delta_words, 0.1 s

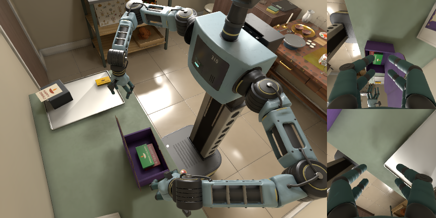R -161 790 674, 0 100 -1, -94 0 33, 62, tips 19 -39 131, 19 39 131, -19 39 131, -19 -39 131. L 50 721 202, -23 91 36, -85 0 -53, 28, tips 19 22 131, 19 -22 131, -19 -22 131, -19 22 131. Base. Camera 1723, 5 81 59, 100 -7 0

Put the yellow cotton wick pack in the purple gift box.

R left 50 up 1 away 62 tipaway 1 cw 15 open 1t500500500i500501500m500501500r500500500 L right 0 tipaway 0 open 1t500500500i500500500m500500500r500500500 B500500500
